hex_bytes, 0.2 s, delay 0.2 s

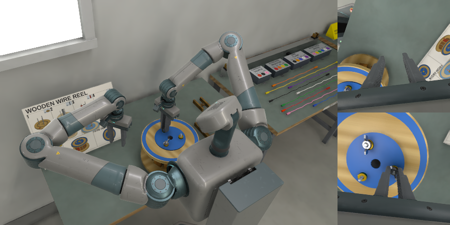R 66 1092 1015, 0 100 0, -69 0 72, 18. L -154 1046 871, 0 100 0, -95 1 31, 48. Base. Camera 2115, 5 69 72, 100 -8 0

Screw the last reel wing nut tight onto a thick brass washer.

8008018008198085449C9800800800800800800A09800800800
